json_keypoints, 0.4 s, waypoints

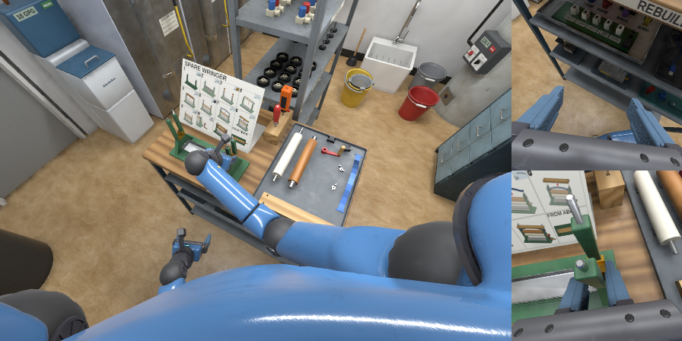R 575 14 992, 53 -41 -74, -61 -79 0, 27. L 334 194 822, 66 -13 -74, -27 -96 -8, 94. Base. Camera 96 -10 1682, 50 -8 -86, -16 -99 0
{"right": {"points": [510.8, 63.6, 1081.1, 588.9, 32.5, 992.3, 560.3, -4.4, 992.3]}, "left": {"points": [254.9, 208.7, 911.1, 318.7, 138.8, 817.9, 349.4, 248.2, 826.4]}, "base": [0.0, 0.0, 0.000]}

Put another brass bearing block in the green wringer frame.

{"right": {"points": [510.7, 64.4, 1065.1, 580.6, 22.9, 976.3, 568.3, 7.1, 976.3]}, "left": {"points": [255.2, 208.6, 911.0, 318.9, 138.6, 817.7, 349.6, 248.1, 826.3]}, "base": [0.1, 0.1, 0.000]}
